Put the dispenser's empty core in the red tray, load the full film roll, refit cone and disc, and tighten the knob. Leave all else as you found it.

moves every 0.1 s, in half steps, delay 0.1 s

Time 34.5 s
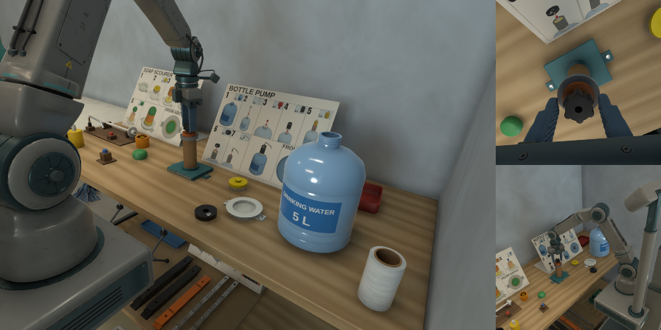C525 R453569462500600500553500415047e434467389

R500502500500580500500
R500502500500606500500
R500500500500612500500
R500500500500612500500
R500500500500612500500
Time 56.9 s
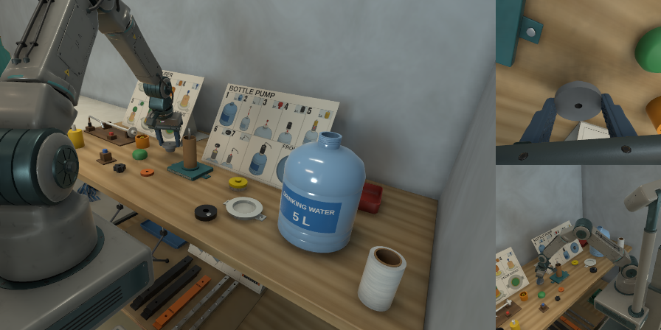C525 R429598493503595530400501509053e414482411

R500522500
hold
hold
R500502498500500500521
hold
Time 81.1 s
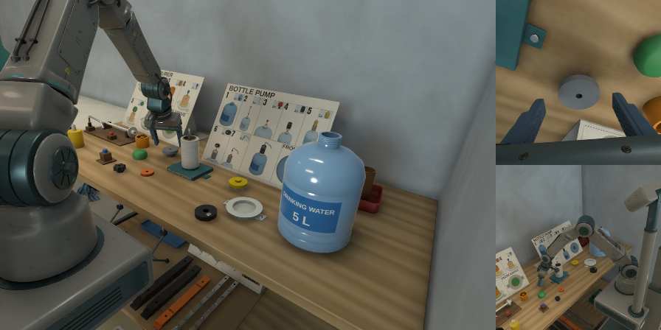C525 R429596490503594534400500508080e417479408

R501532514
R501518506
hold
R500500500
hold
R500500500500500500460
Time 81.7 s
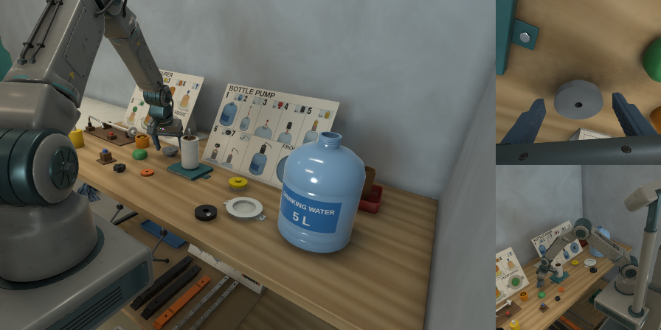C525 R429601493503594534400500508080e417484412

R500500500500500500460
R500500500500500500460
R500500500500500500490
R500496500500500500490
R500482500500502500490
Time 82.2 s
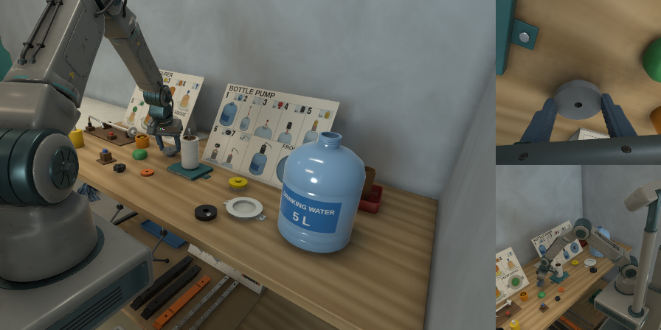C525 R429601493503594534400500508053e417484412

R502462500502504500500
R500434500502506500500
R500412500500508500500
R500394500498510500500
R502388498498512500500
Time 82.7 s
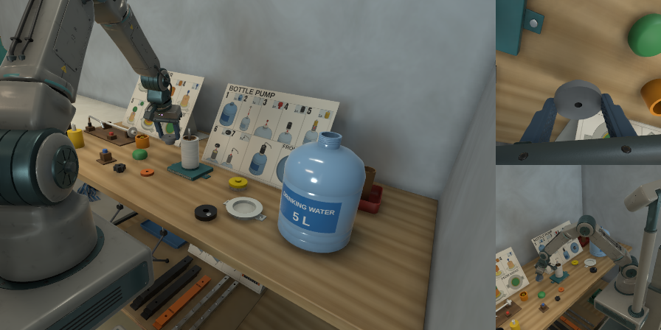C525 R429586493505594535401500513053e415478406

R507386493500512500500
R516392481500512500500
R536422455500514500500
R558456431500514500500
R569484413500510500500
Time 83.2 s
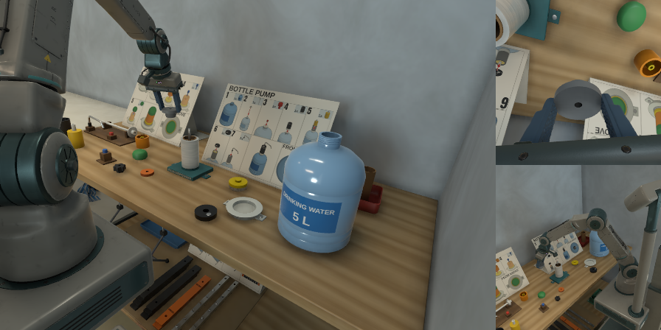C525 R435561486509594534403500524053e412467392

R572498410500508500500
R565506417
R556508428
R541506447
R527504464
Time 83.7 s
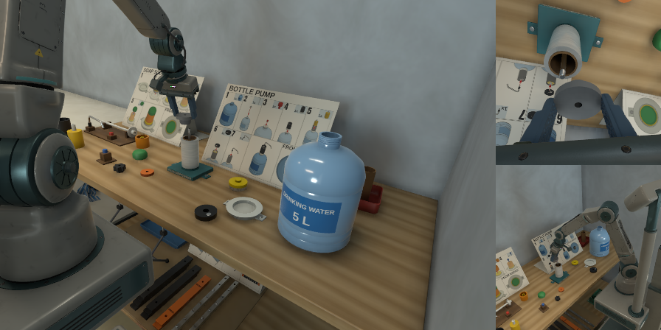C525 R451561466510594534404500529053e419460378

R513502483
hold
hold
hold
R500510500
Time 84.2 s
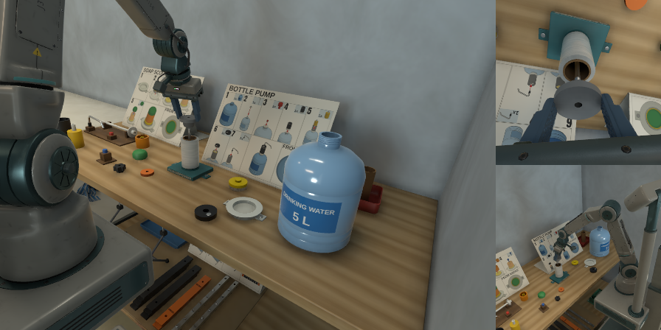C525 R454562463510594533404500529053e420459375

R500518500
R500522500e495506516
R500522500
R498520500
R500518500
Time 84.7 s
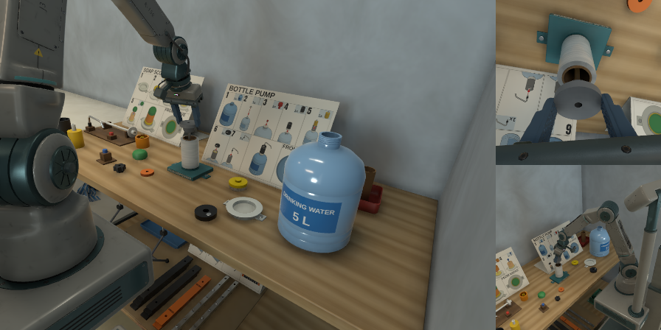C525 R453566463510594533404500529053e420460378

R500510500
R500504500
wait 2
R500512500
R500522500
R500530500
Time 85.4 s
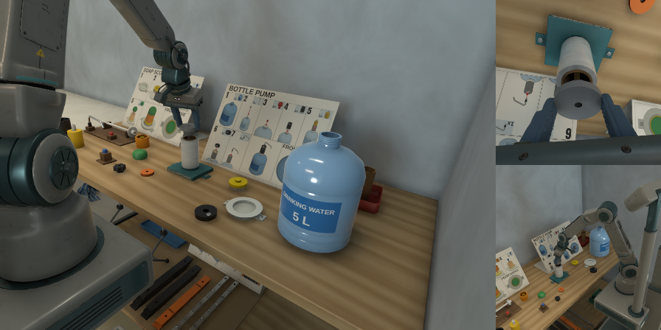C525 R453569463510594533404500529053e420461379

R500530498
R500526500
R500518500
hold
hold
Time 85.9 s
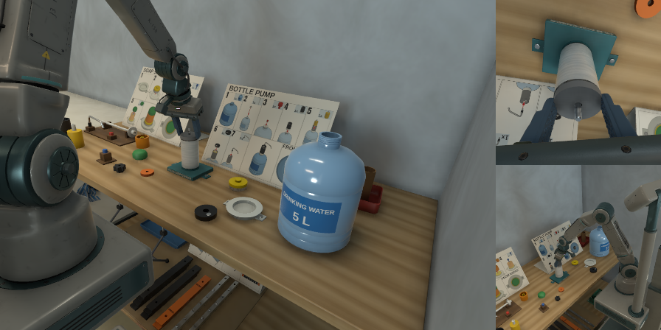C525 R454576463510594533404500529053e421462383

hold
R500502500500500500521
hold
R500502500
hold
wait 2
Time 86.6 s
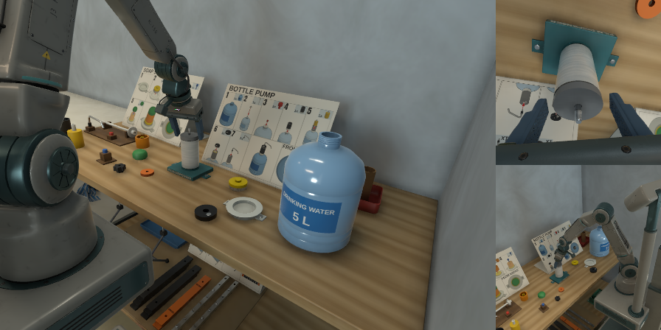C525 R454576463510594533404500529074e421462384

R499484494
R495466488
R486446479
R472440474498498500500
R440456475496492502500
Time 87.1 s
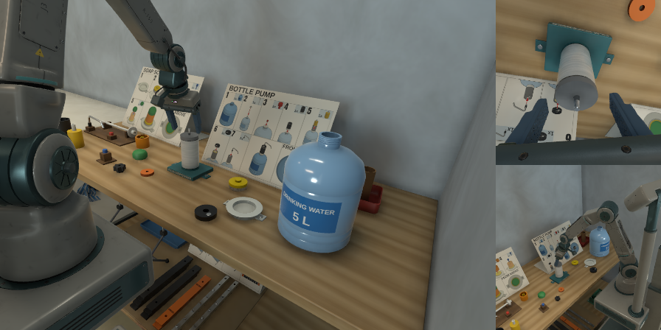C525 R452568460510594534404500529074e420460378

R408484476496486502500
R392504477496484502500
R392516477494484499500
R407542480494484499500
R427572486494484501500
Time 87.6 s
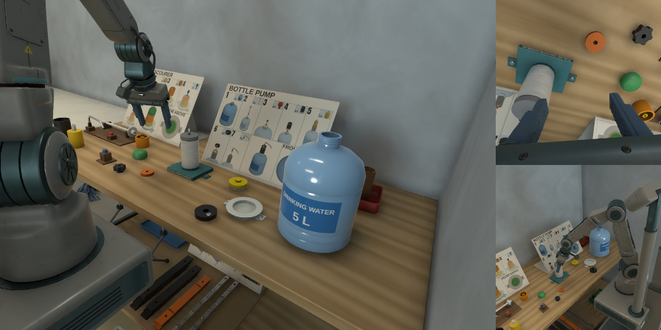C525 R428567453506595531401501517074e415456367

R458596493496486502500
R484606497496488502500
R496600498496490502500
R500584498498490502500
R500560498
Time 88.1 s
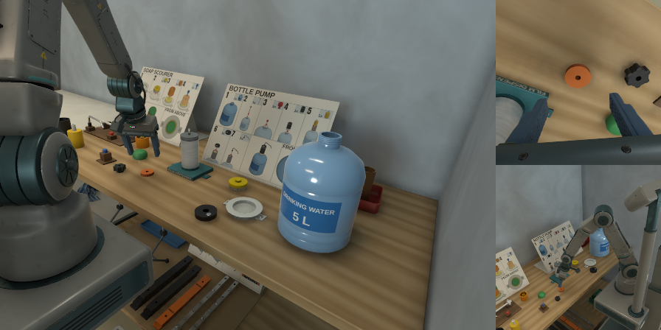C525 R420591452502596527400501505074e413462383

R500540498500496502500
R498520498
hold
R500500500
hold
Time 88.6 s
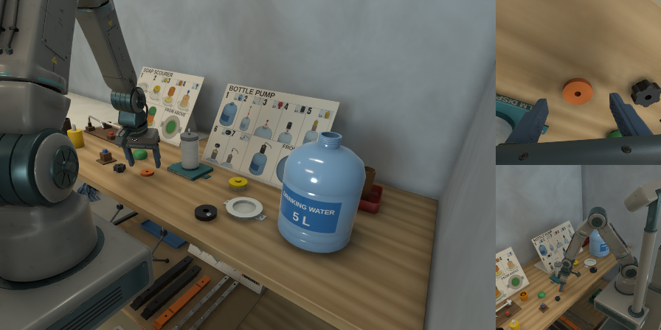C525 R420599451500596527400500503074e416467391

R502502500
R502514504
R501530508
R501536510
R501530510
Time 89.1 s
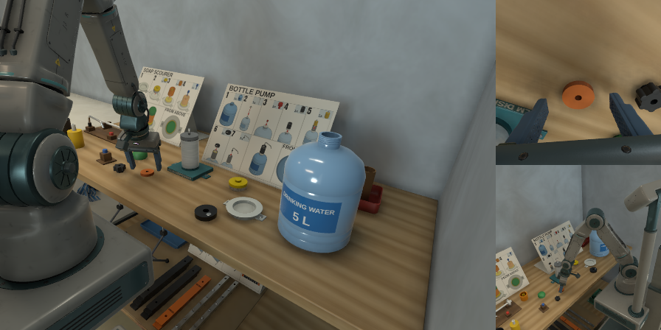C525 R420603452500596527400500503074e417468394

R499516506
R500506502
hold
hold
R500500500500500500460
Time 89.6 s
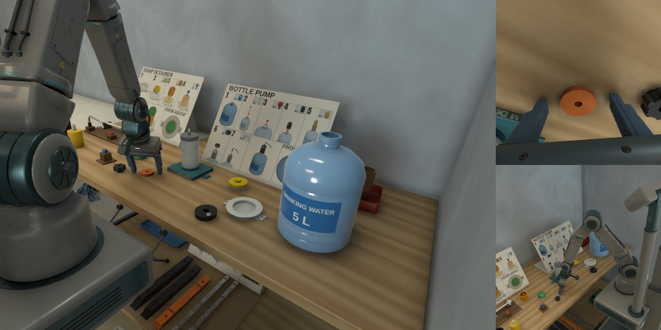C525 R420606453500596527400500503074e417471398

R500500500500500500460
R500500500500500500460
R500500500500500500490
R500496500500500500490
R500482500500502500490
R502464500500504500500
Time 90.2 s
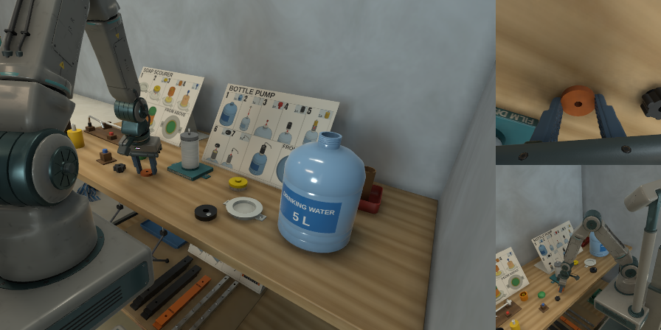C525 R420606453500596527400500503038e417471398

R502438500500508498500
R500418500500510498500
R498400500500512500500
R502392500500514500500
R506388501498516500500
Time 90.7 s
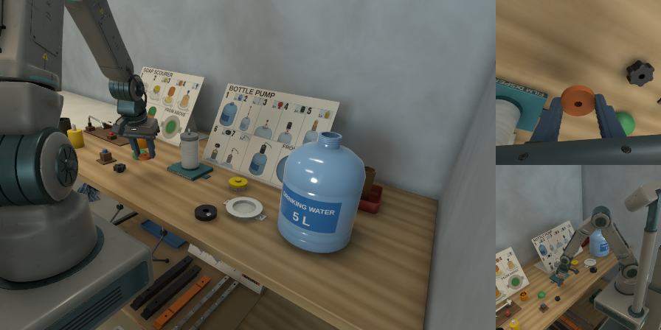C525 R420589453503596527401500510038e412463384

R512394503498516500500
R543418512500516500500
R576448522500516500500
R600478528500514500500
R606498529500510500500e515514539
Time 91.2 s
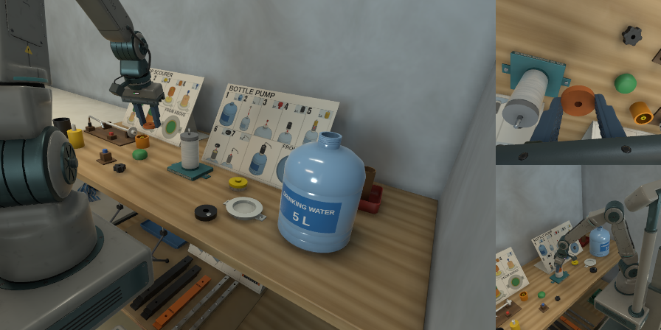C525 R428565456506596526403500524038e413457371

R596508526
R582508523500502498500
R561506517
R541504511
R520502506
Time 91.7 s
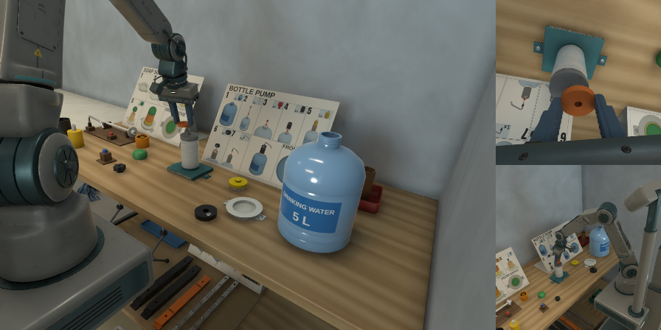C525 R451566462508596525404500529038e418461380

hold
hold
hold
R500510498
R500520498
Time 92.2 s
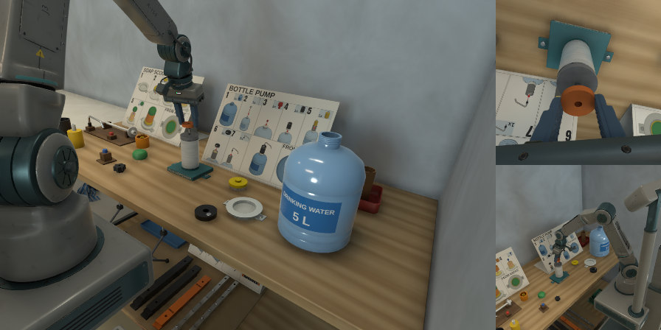C525 R453566463508596526404500529038e418461381

R500524500
R500524500
R500524498
R500522500
R500512500
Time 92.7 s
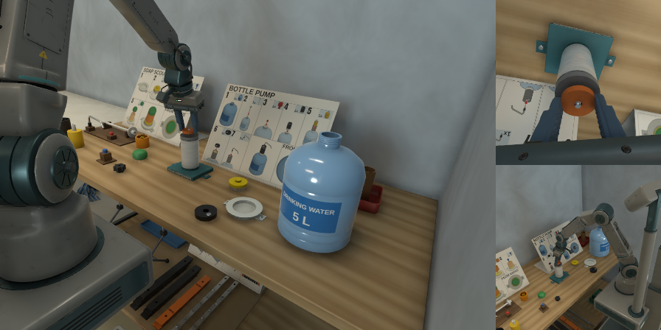C525 R453572463508596526404500529038e419463384

R500504500
hold
hold
R500502500500500500520
hold
hold
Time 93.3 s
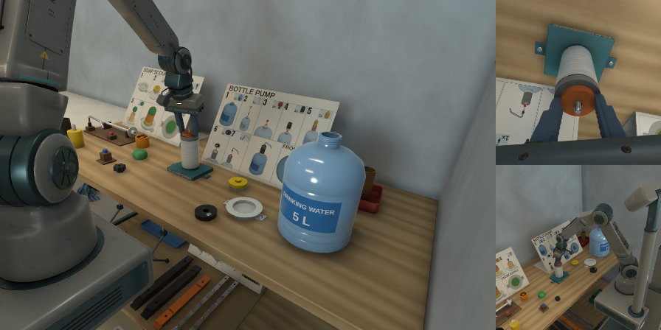C525 R453574463508596526404500529046e419463385

hold
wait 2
R498482496
R495464490500498500500
R479454486498492500500
R461460485496482500500
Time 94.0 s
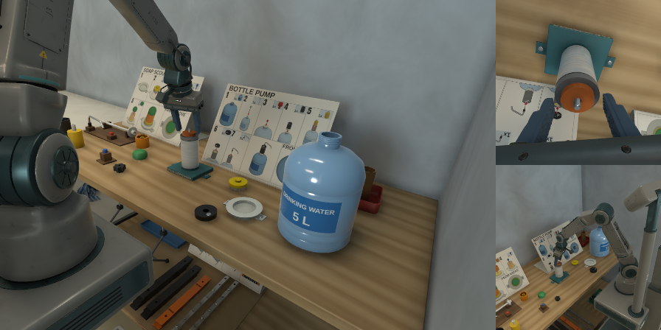C525 R453570462508596526404500528058e419462383

R441476491494472498500
R428490492492466497500
R420500493490462497500
R422500493492460497500
R422500493492460497500
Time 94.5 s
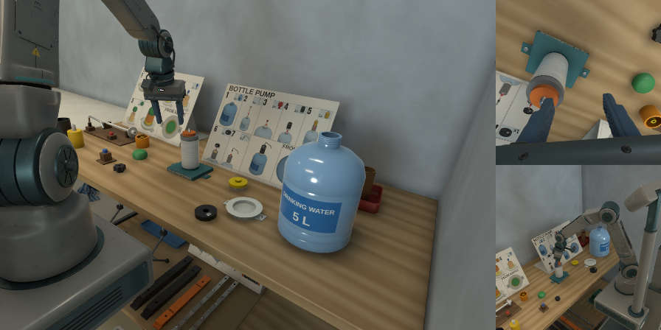C525 R438565459504597522400503504058e416459376

R422502493492462497500
R422502493492462497500
R424502494492462497500
R426506494492460497500
R430514494492460497500
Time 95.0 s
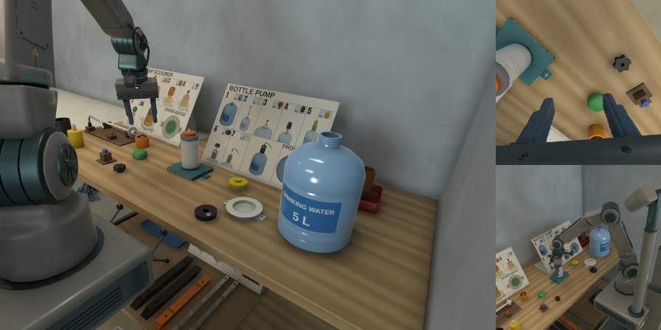C525 R418565457500599516405505468058e413459375

R438522495492462497500
R444530493492462497500
R452542494490462497500
R460552495490462497500e479518538
R468564495492462497500
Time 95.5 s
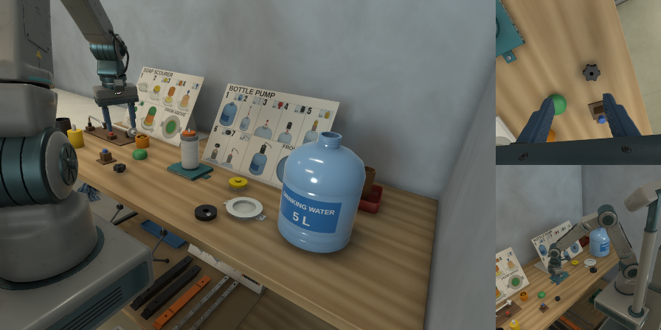C525 R402572456499600508422504437058e409461380

R478574496494462498500
R490580497494464498500
R496578498494470498500
R498560498496478500500
R500540498496486500500
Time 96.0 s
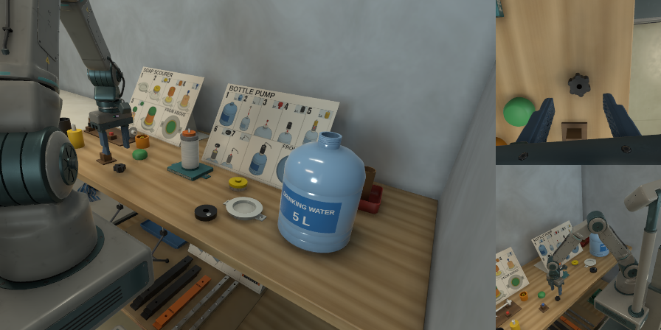C525 R397591455500600501446501416058e405469394

R502520500
R500506500500498500500
hold
hold
R500512500
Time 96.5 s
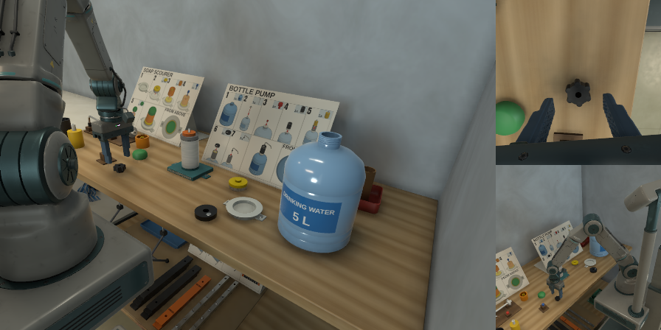C525 R397596455500600500452500412058e406472397

R500524500500498500500
R500534500
R500538500500498500500
R502534498
R502524498
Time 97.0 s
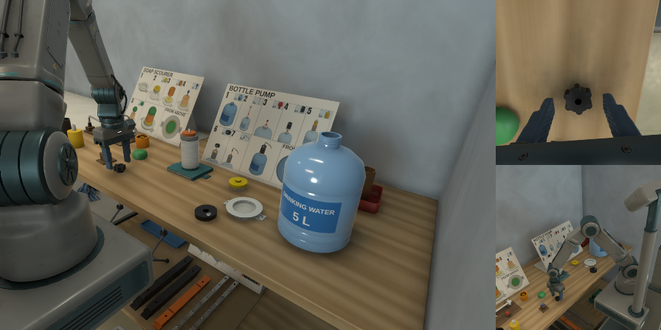C525 R397602455500600500453500412058e405475401

R502510500
R500504500
hold
hold
R500498500500498500460
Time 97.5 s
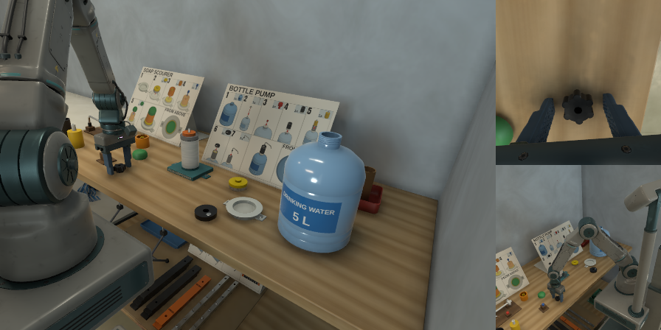C525 R397606454500600500453500412058e405476403

R500498500500498500460
R500500500500500500460
R500500500500500500490
R500498500500500500490
R500484500500494500490
R500468500500488500500
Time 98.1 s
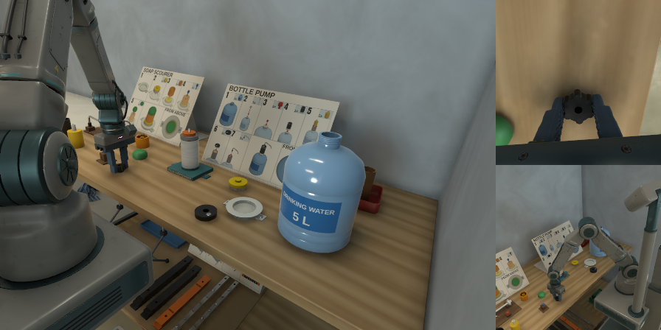C525 R397605455500600500454500411033e405476403

R500446500500480500500
R500428500500472500500
R500412500500466500500
R502406500500464500500e515462445
R506408501500462500500
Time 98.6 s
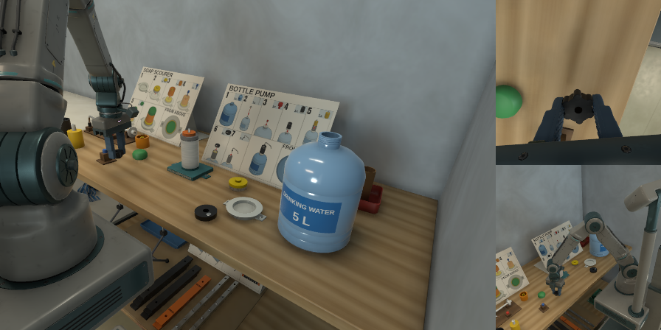C525 R397590455500600500473500404033e409469394

R514414501500460500500
R528426504498460500500
R538440505498462500500
R550454506500462500500
R562464507500462500500
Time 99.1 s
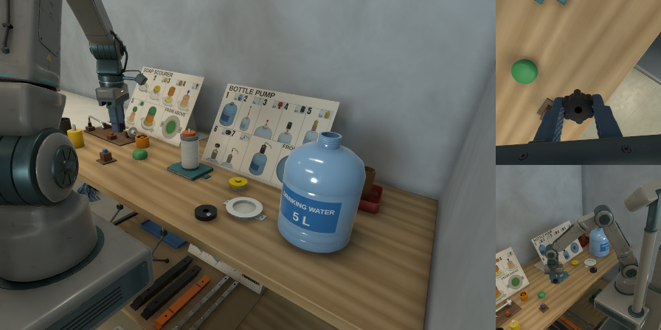C525 R402570455500600500508500400033e414462383

R577476510500462500500
R587490511500462500500
R595498512500462500500
R599500512500462500500
R605502513500468500500
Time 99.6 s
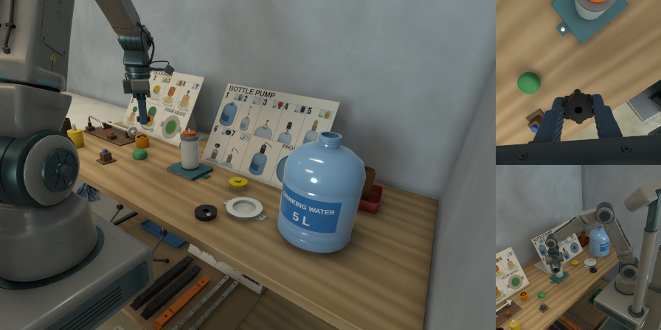C525 R422564458500600500541500409033e422462382

R607504513500476500500
R599506512500486500500
R585508511e525514516
R562506507500498498500
R540504505
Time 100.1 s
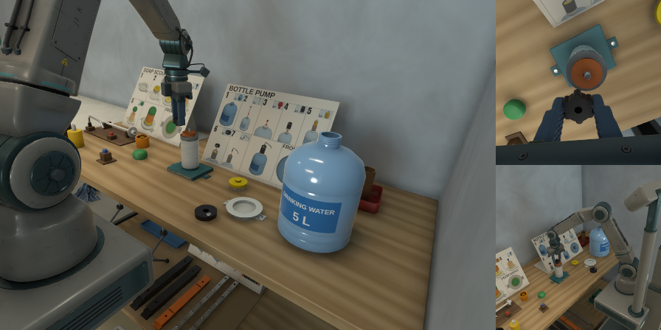C525 R448565461499600500557500418033e432465386

R522502502
hold
hold
hold
hold
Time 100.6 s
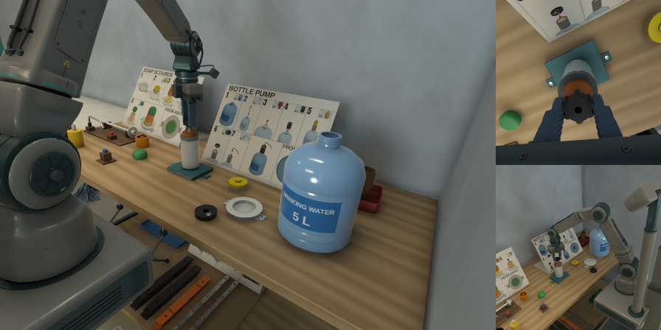C525 R453566462500600500558500418033e433466388

R498506500
R498512500
R498514500
R500512500
R500512500
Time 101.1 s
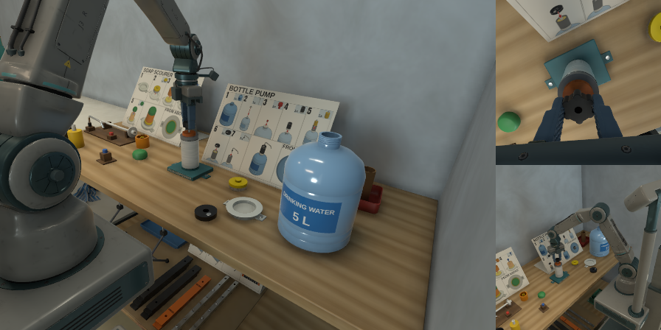C525 R453568462500600500558500418033e434467388

R500512500
R498508500
hold
hold
R498506500500544500500
R498506500500590500500
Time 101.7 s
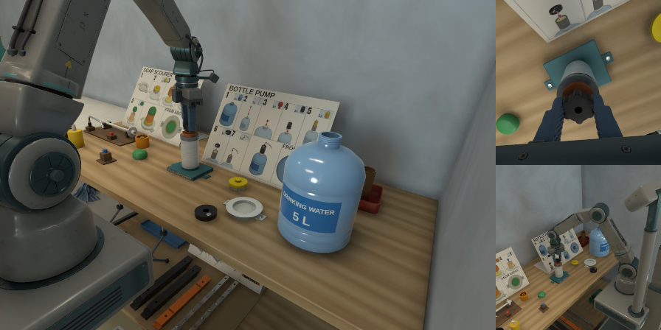C525 R453570462500600500558500418033e434467389

R498506500500612500500
R498506500500612500500
R498504500500612500500
R498504500500614500500
R498504500500614500500e471502512
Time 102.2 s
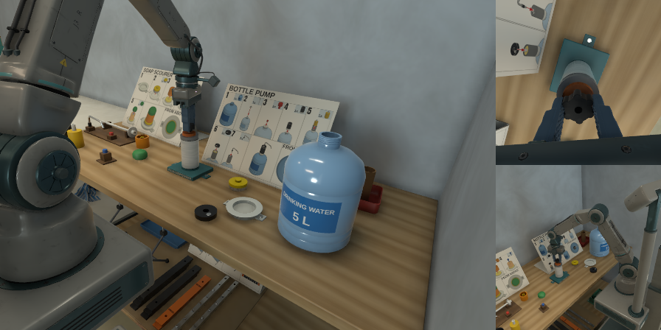C525 R453570462500600500472500404033e429467390

R498504500500614500500
R498504500500614498500
R498504500500614498500
R498504500500612498500
R498504500500612498500
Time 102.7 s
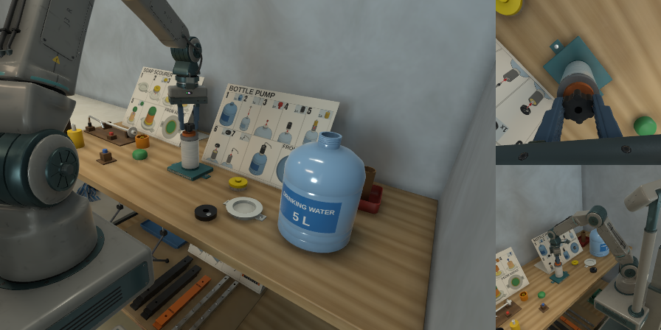C525 R453570462500600500404500473033e423468393

R498504500500614498500e467508511
R498504500500614498500
R498504500500614498500
R498504500500614498500
R498504500500612498500
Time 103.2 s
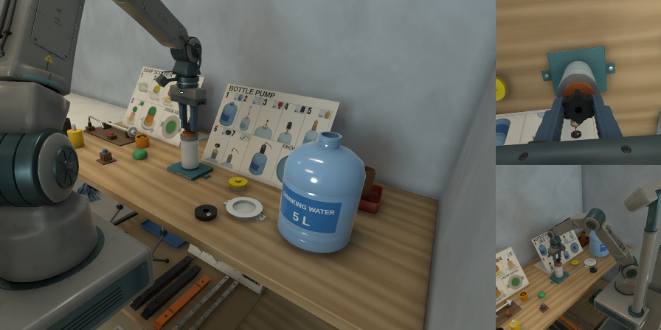C525 R453570462499600500426500567033e416469395

R498504500500612498500e462512517
R498504500500614498500
R498504500500614498500
R498504500500614498500
R498504500500612498500
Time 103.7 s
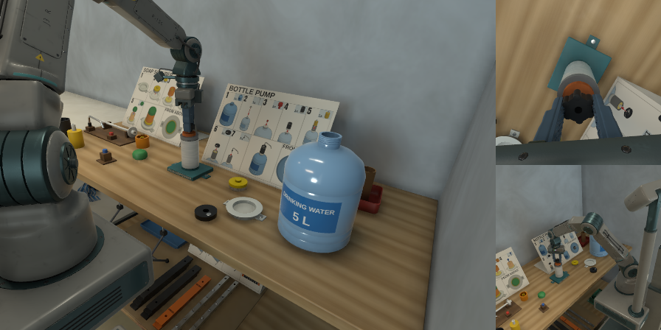C525 R453570462499600500517500599033e408472399

R498504500500612498500e458524519
R498502500500614498500
R498502500500614500500
R498502500500606500500
R498502500500568498500
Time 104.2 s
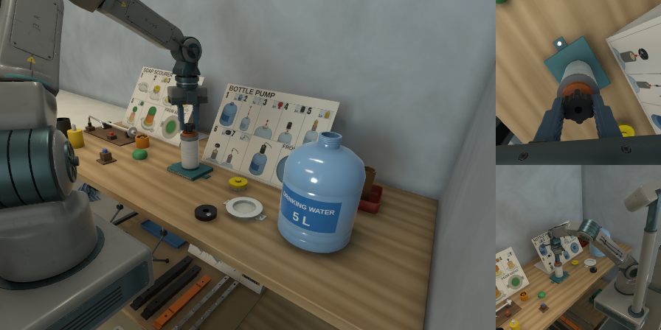C525 R453570462500600500592500539033e399477403

R498502500500528500500
hold
hold
R500500500
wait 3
R500500500500500500514
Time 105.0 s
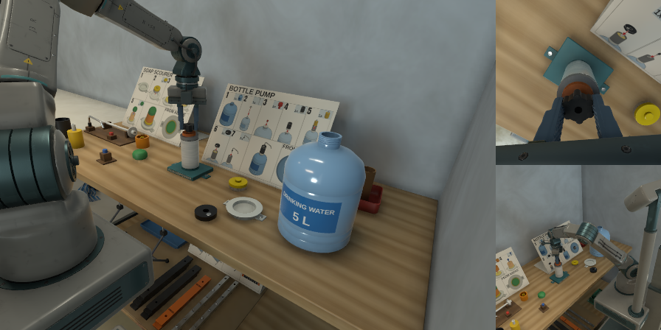C525 R454570462500600500600500509033e396479404

hold
hold
hold
R500500500500498500500
R500500500500464500500
R498502500500422500500
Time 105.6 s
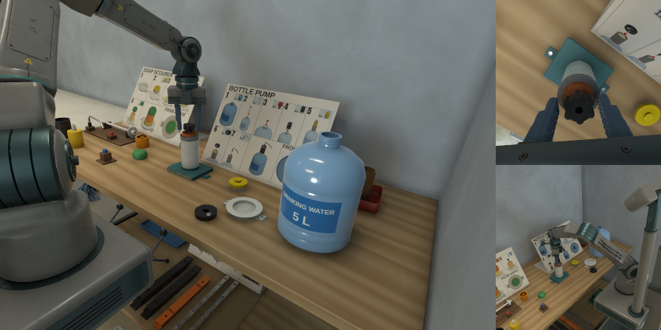C525 R453570462500600500599500512047e396479404

R500502500500396500500
R500500500500388500500
R500498500500388500500
R500498498500388500500e529484484
R500500498498388500500
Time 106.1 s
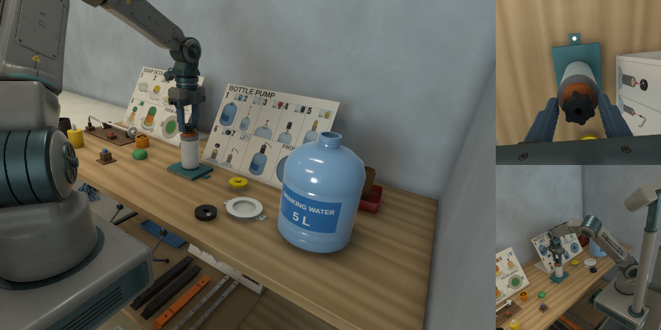C525 R453570462500600500549500587047e405474400

R500500500498388500500
R500500500500390500500
R500498500500390502500
R500500500500388500500
R500500500500388500500
